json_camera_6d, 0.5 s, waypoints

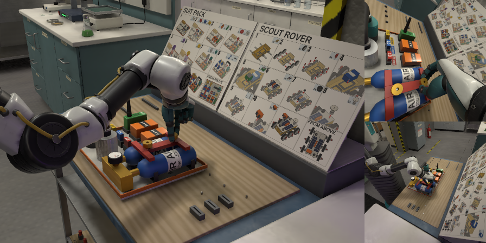R -26 33 1023, 0 91 41, 12 -41 90, 17, tips 15 31 123, 24 62 125, 7 64 125, -9 40 58, -21 39 53. Base. Camera 535, 0 -91 -42
{"arm": {"position": [-0.026, 0.033, 1.023], "rotation": [-0.993, -0.051, 0.107, 0.119, -0.410, 0.904], "gripper": 0.017, "thumb": [0.015, 0.031, 0.123], "index": [0.024, 0.062, 0.125], "middle": [0.007, 0.064, 0.125], "ring": [-0.009, 0.040, 0.058], "little": [-0.021, 0.039, 0.053]}, "base": [0.000, 0.000, 0.000]}

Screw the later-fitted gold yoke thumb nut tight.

{"arm": {"position": [-0.026, 0.033, 1.023], "rotation": [-0.405, -0.382, 0.831, 0.914, -0.166, 0.370], "gripper": 0.002, "thumb": [0.018, 0.046, 0.118], "index": [0.022, 0.053, 0.122], "middle": [0.006, 0.055, 0.122], "ring": [-0.010, 0.041, 0.057], "little": [-0.021, 0.041, 0.052]}, "base": [0.000, 0.000, -0.001]}
